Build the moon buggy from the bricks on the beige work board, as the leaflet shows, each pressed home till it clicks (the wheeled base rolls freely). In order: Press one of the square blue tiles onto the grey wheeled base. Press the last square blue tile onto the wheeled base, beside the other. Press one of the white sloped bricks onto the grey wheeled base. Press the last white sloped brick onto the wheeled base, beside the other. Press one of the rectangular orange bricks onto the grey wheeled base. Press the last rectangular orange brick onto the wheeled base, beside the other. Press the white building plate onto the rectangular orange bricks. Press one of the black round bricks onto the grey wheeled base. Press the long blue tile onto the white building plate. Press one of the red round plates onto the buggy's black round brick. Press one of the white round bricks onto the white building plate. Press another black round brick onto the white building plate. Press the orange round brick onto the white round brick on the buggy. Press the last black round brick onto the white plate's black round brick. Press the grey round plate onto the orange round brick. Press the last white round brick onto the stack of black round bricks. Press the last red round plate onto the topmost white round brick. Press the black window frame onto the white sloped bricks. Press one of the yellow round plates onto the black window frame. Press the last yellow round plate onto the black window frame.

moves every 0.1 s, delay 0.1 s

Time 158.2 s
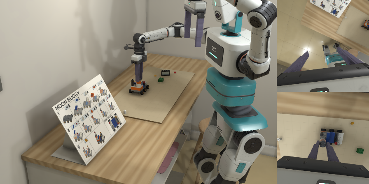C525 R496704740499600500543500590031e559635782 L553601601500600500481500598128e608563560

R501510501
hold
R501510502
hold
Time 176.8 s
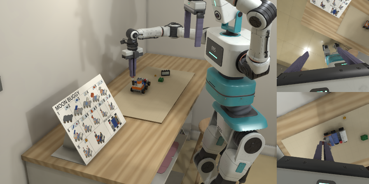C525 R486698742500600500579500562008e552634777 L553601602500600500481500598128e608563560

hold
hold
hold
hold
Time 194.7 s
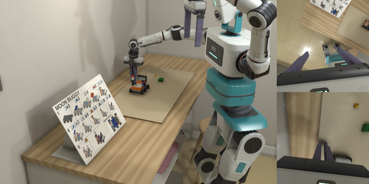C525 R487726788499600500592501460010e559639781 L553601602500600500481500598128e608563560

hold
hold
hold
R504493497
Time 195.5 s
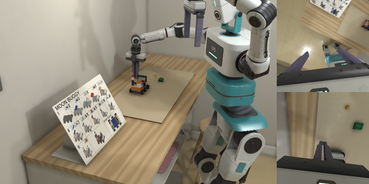C525 R492716785500600500592500460009e564635785 L553601602500600500481500598128e608563560

R516454463
R507467464
R498483469
R495498477
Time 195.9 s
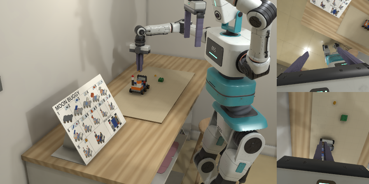C525 R497699770499600500592501460009e571631788 L553601602500600500481500598128e608563560

R496506486
R499506494
hold
hold
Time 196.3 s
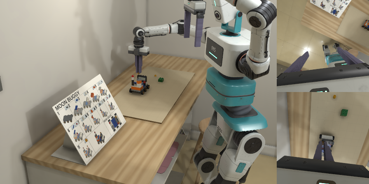C525 R496701765500600500592500460009e568631787 L553601602500600500481500598128e608563560

hold
R500502500
R500503500
R500504500
R499504500
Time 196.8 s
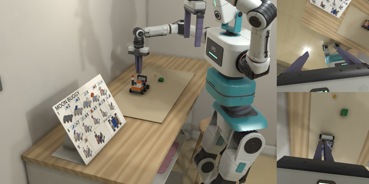C525 R496702765500600500592500460009e568632787 L553601602500600500481500598128e608563560

R500504500
R500504500
R500505500
R500508501
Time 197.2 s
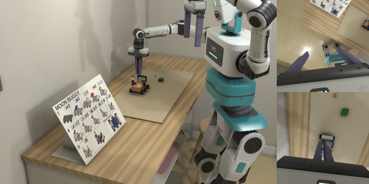C525 R496703765500600500592500460009e567632787 L553601602500600500481500598128e608563560

R500509501
hold
hold
hold
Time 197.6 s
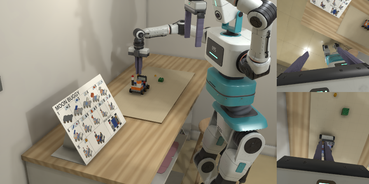C525 R495703765500600500592500460009e567632787 L553601601500600500481500598128e608563560

hold
R500506501
R500503501
R500502501
hold
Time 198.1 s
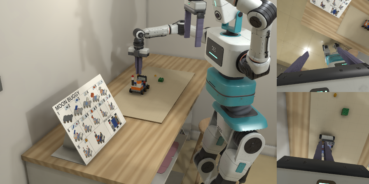C525 R496703765500600500592500460009e567632787 L553601601500600500481500598128e608563560

R500501501
R500499501
R500497501
R500494500
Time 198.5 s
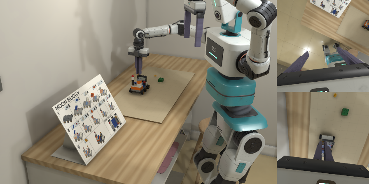C525 R496703765500600500592500460009e567632787 L553601602500600500481500598128e608563560

hold
R500498500
hold
hold
R500501500
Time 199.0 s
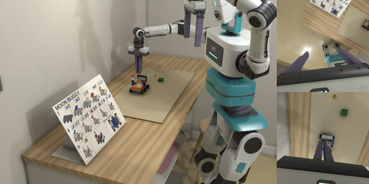C525 R496701765500600500592500460009e568632787 L553601602500600500481500598128e608563560

R500502500
R500503500
R500504500
R500504500
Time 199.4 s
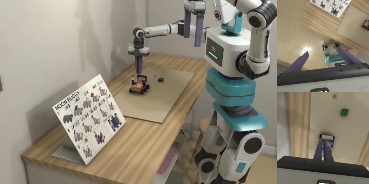C525 R496702765500600500592500460009e568632787 L553601602500600500481500598128e608563560

R500504500
R500505500
R500507500
R500507500
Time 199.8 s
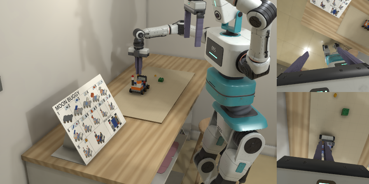C525 R496704765500600500592500460009e567632787 L553601602500600500481500598128e608563560

hold
hold
hold
R501502501
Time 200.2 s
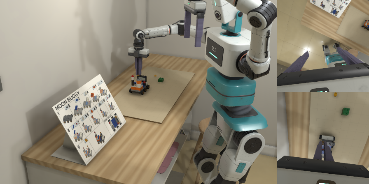C525 R495704765500600500592500460009e567632787 L553601601500600500481500598128e608563560

R501500501500500500509
R500500501
hold
R500500500
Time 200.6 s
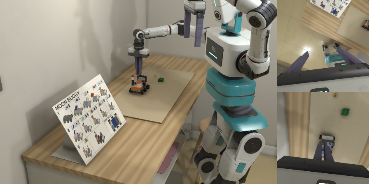C525 R496704765500600500592500460009e568632787 L553601602500600500481500598128e608563560

hold
hold
hold
hold
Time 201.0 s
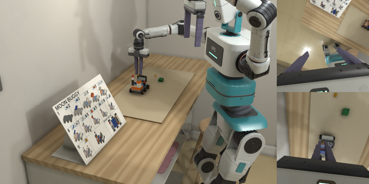C525 R496704765500600500592500460018e568632787 L553601602500600500481500598128e608563560

R500499500
R501494501
R504488504
R512489511
R521494519
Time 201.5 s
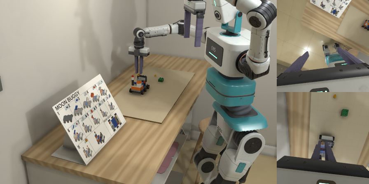C525 R497701766500600500592500461018e571631788 L553601602500600500481500598128e608563560

R531505531
R538515541500500500497
R539519548
R536519552e536493507
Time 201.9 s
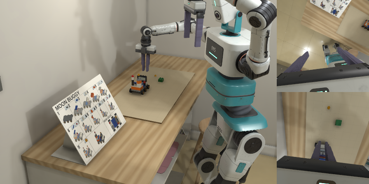C525 R511704782499600500592500461018e588627793 L553601602500600500481500598128e608563560

R531520557e527496504
R525519558e517498502
R519519554
R513519547
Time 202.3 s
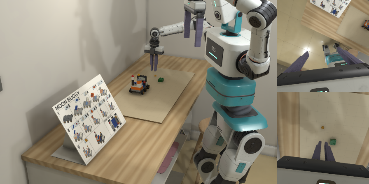C525 R523712804500600499592500461015e596626794 L553601602500600500481500598128e608563560

R508517533501500500497
R505514520501499500497
R502508509
hold
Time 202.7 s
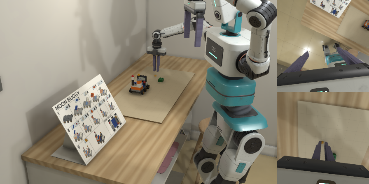C525 R527719819500600499592500461012e594627794 L553601602500600500481500598128e608563560

R500500500
hold
hold
hold
R498504497
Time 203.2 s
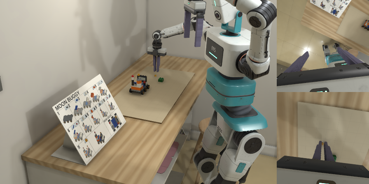C525 R528720820500600500592500461012e594627794 L553601602500600500481500598128e608563560

R497509494
R496511492
R497511493
R498509496500501500500
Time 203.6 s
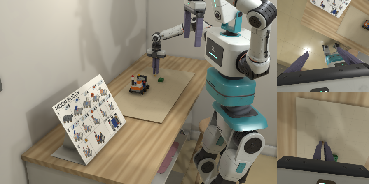C525 R526724817500600500592500461012e592627794 L553601602500600500481500598128e608563560

R499507499
R500505500
R500504500
hold
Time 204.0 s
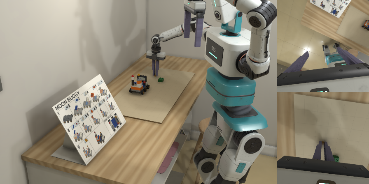C525 R526726817500600500592500460012e590628794 L553601602500600500481500598128e608563560

hold
R500502500500500500497
hold
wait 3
R500502500500500500497
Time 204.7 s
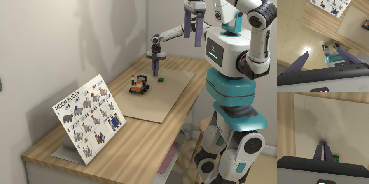C525 R526726817500600500592500460008e590628794 L553601601500600500481500598128e608563560

hold
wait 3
R498495493
R495487484
R490477470
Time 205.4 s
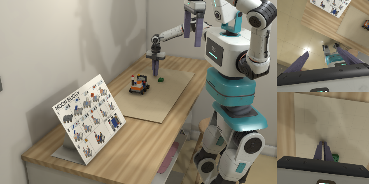C525 R525724813500600500592501460008e592627794 L553601602500600500481500598128e608563560

R485470456
R481470446
R479473441
R479475439
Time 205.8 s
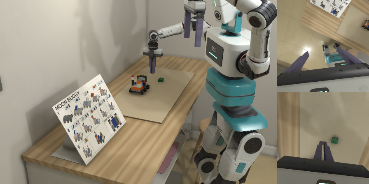C525 R517711791499600501592501460008e591627794 L553601602500600500481500598128e608563560

R479474439
R480474443
R483477451
R488489466
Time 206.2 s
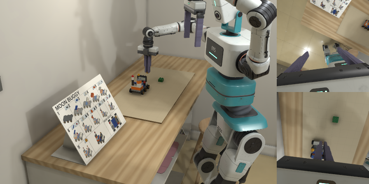C525 R509701768499600501592501460008e582629792 L553601602500600500481500598128e608563560

R493501480
R497504491
R500502497
hold
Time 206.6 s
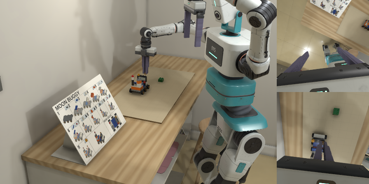C525 R507700760500600500592501460008e576630790 L553601602500600500481500598128e608563560

hold
R500503500
R499506500
R499506500
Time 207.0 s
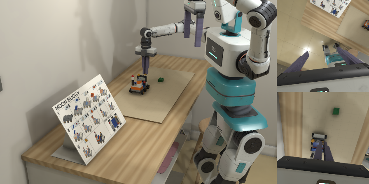C525 R507701760500600500592500460008e576630790 L553601602500600500481500598128e608563560

R500504500
R500504500
R500504500
R500505500
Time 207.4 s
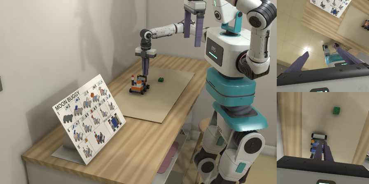C525 R507703760500600500592500460008e576631790 L553601602500600500481500598128e608563560

R500507500
R500507500
hold
hold
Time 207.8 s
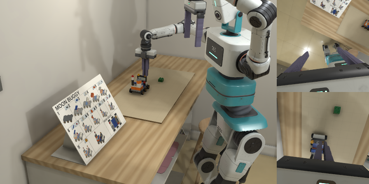C525 R506704760499600500592501460008e575631790 L553601601500600500481500598128e608563560

R501502501
R501501501500500499510
R500500500
hold
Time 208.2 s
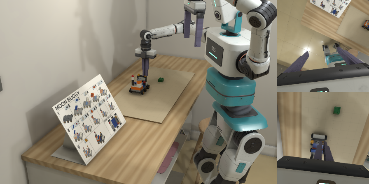C525 R507704760500600500592500460008e575631790 L553601602500600500481500598128e608563560

hold
hold
hold
R501499500
R503492501
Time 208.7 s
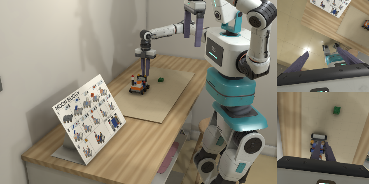C525 R507704760500600500592500460018e575631790 L553601602500600500481500598128e608563560

R505482502
R510470504
R515460506500500500540
R519456508500499500540
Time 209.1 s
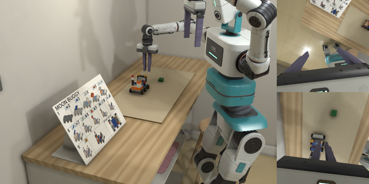C525 R510694761500600500592500460018e578629791 L553601602500600500481500598128e608563560

R522455508500499500540
R521455508500500499540
R517458507500500499540
R511467504500500499540
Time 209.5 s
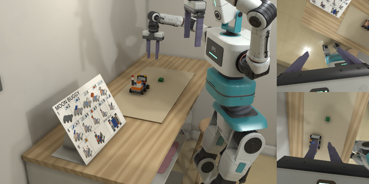C525 R519674765499600500592501461055e586627793 L553601602500600500481500598128e608563560

R507478502500500499540
R503489501500500499540
R501497500500500499525
hold
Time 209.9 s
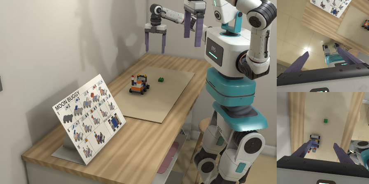C525 R522665766500600500592500461098e586626793 L553601602500600500481500598128e608563560

hold
hold
hold
hold
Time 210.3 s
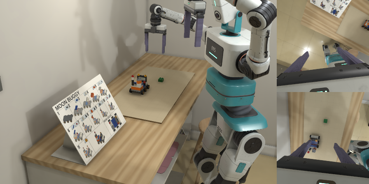C525 R522665766500600500592500461100e586626793 L553601602500600500481500598128e608563560

hold
hold
hold
hold
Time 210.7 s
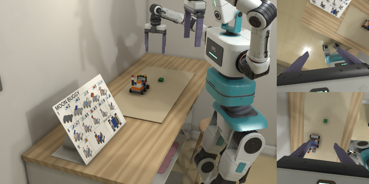C525 R522666766500600500592500461100e586626793 L553601602500600500481500598128e608563560

hold
hold
hold
hold
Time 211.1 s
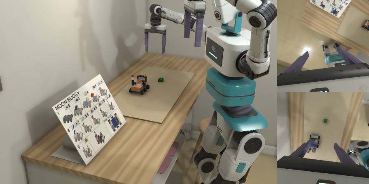C525 R522666766500600500592500461100e586626793 L553601602500600500481500598128e608563560

done
